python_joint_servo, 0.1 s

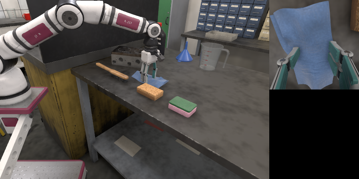R joints 91 56 20 54 -18 71 -112, 414 -682 879, 0 -1 -100, -62 79 -1, 60. Torso joints 316. Camera -402 -585 1281, 86 -2 -50, -2 -100 1
arm.servo_j([1.588, 0.984, 0.352, 0.951, -0.308, 1.241, -1.954])
arm.gripper.move(0.060)
torso.move(0.316)

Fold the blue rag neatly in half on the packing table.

arm.servo_j([1.596, 0.972, 0.352, 0.985, -0.308, 1.221, -1.953])
arm.gripper.move(0.070)
